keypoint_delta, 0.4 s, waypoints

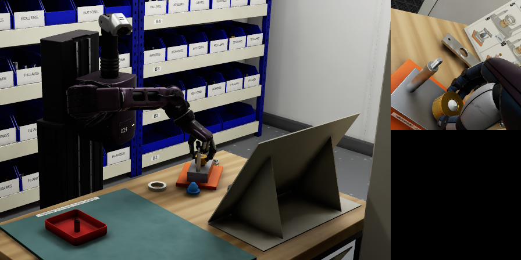R 45 687 1836, 0 100 0, 98 0 -19, 28, tips 13 19 104, 21 59 106, 5 60 105, -8 34 51, -18 34 46. Base. Camera 759, 1 31 95, 100 -4 0

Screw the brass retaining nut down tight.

R500501499532499522470499481t503525491i497484495m500487495r500501497l500501497 B500500500
